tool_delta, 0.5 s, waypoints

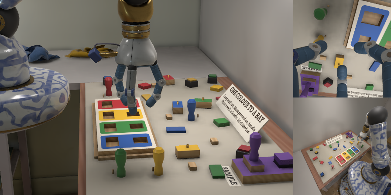R -23 346 953, 0 100 0, 19 0 98, 48, tips 0 -36 146, 26 15 146, -26 15 146. Base. Camera 507, 0 33 94, 100 0 0

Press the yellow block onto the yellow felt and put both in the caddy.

R376555578500498521501t500503500i502501501m498501501 B500500500
